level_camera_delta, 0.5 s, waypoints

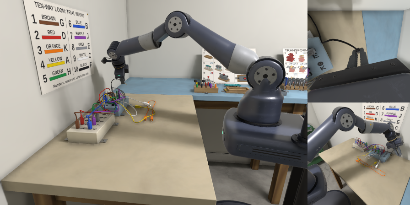R -180 233 1101, 2 80 60, -1 -60 80, 11. Base. Camera 349, 0 32 95, 100 1 0

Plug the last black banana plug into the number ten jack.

R430471450487522571489 B500500500
